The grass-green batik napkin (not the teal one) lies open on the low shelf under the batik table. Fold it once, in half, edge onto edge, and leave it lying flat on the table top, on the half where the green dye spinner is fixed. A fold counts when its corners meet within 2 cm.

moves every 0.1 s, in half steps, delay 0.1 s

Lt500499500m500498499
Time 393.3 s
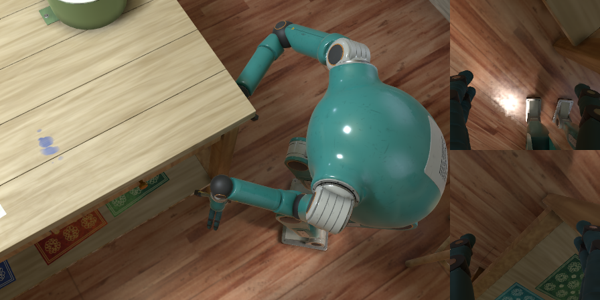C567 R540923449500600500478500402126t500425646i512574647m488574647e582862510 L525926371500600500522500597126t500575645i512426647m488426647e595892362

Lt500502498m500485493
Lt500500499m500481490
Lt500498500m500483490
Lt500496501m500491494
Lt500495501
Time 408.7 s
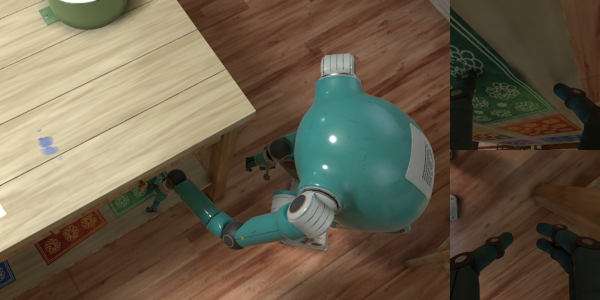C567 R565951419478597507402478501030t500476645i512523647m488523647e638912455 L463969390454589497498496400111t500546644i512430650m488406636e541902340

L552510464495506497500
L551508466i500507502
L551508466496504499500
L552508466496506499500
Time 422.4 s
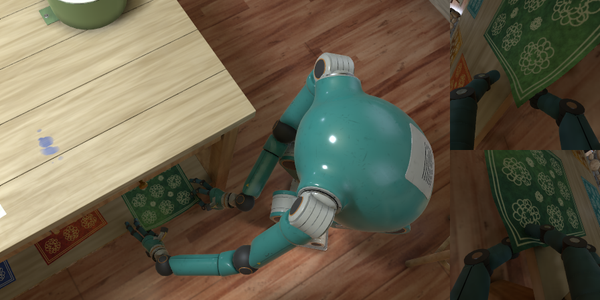C567 R507973394422558524474436572023t500497642i512508645m488566646e586909439 L458973362460560569574566486038t500502642i512462653m488431646e548904322

Li500521497
Li500521495
Li500516495
Li500512495
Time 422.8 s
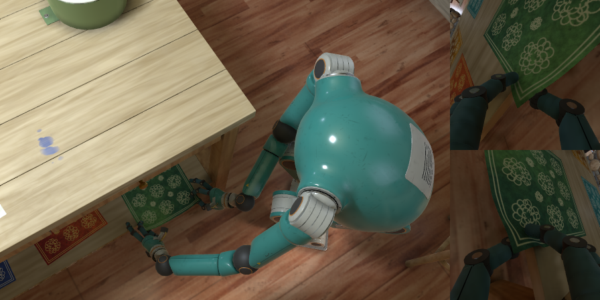C567 R507973394422558524474436572023t500497642i512508645m488566646e586909439 L458973362460560569574566486024t500502642i512487650m488434646e548904322

Li500508495
Li500507495
Li500506495
hold
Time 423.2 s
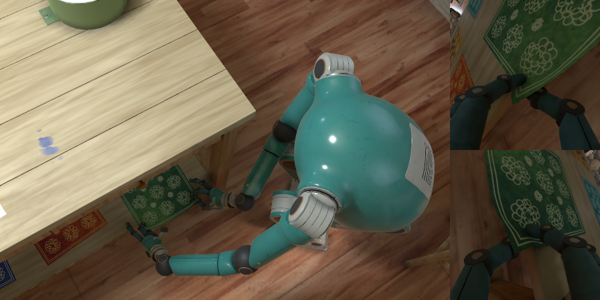C567 R507973394422558524474436572023t500497642i512508645m488566646e586909439 L458973362460560569574566486021t500502642i512494645m488434646e548904322

Li500505497
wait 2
R502494499 L500496500
R502488499e496500507 L499490498
R502482501 L497482497
R503478503 L496478499
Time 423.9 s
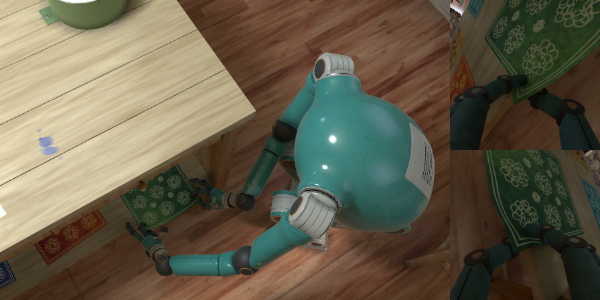C567 R507971394422558524474436572023t500497642i512508645m488566646e586909440 L458972362460560569574566486021t500502642i512495644m488434646e549904321

R503480503 L498480499
R502486501 L498484499
hold
R500498500
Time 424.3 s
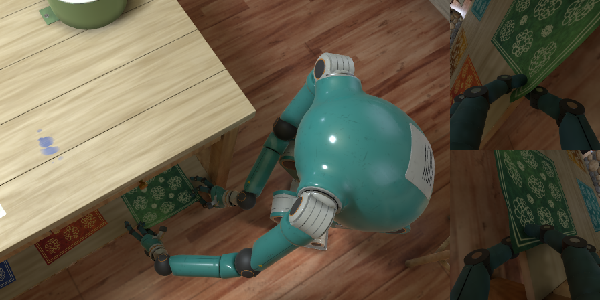C567 R508968395423558524474436572023t500496642i512507645m488566646e587910443 L457967362460560569574566486021t500502642i512495644m488434646e550904319

hold
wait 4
Rt500505497i500492496
Ri500489493
hold
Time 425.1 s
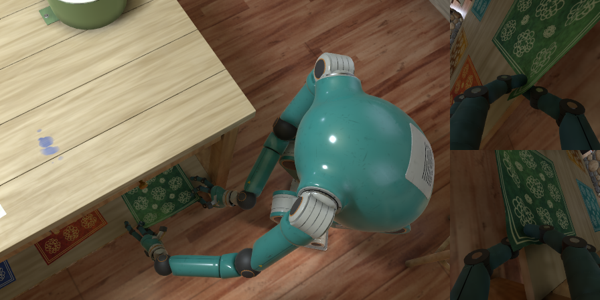C567 R508968395422558524474436572023t500496642i512506644m488566646e587910443 L457968362460560569574566486021t500502642i512495644m488434646e550904319

Ri500489493
hold
Ri500488492
hold
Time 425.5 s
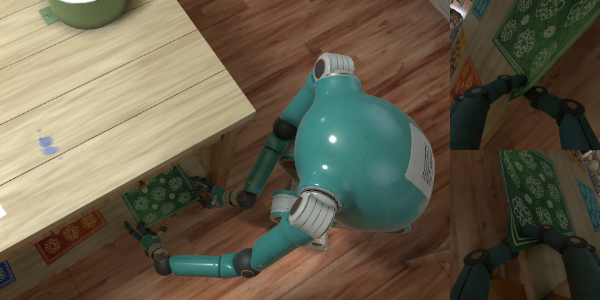C567 R508968395422558524474436572022t500497642i512506643m488566646e587910443 L457968362460560569574566486021t500502642i512495644m488434646e550904319

Ri500489493
hold
hold
hold
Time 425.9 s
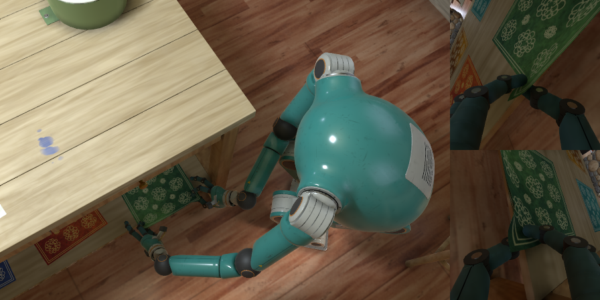C567 R508968395422558524474436572021t500497641i512506642m488566646e587910443 L457968362460560569574566486021t500502642i512495644m488434646e550904319

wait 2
L500498500
R500494500 L501494498
R501488498 L503490495
R501480498498496499500 L505480494499498498500
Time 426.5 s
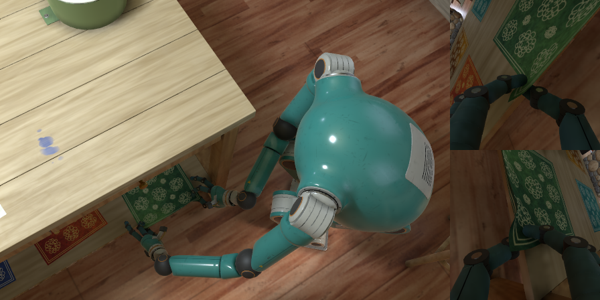C567 R508967395422558524474436572021t500497641i512506642m488566646e587910443 L458967361460560569574566486021t500502642i512495644m488434646e550904319

R503472495498494499500 L505470494499496498500
R505460494496494501500 L505460490502494499500
R504450493496492501500 L509452487502494499500
R504440493496490501500e500504529 L512440484501494498500
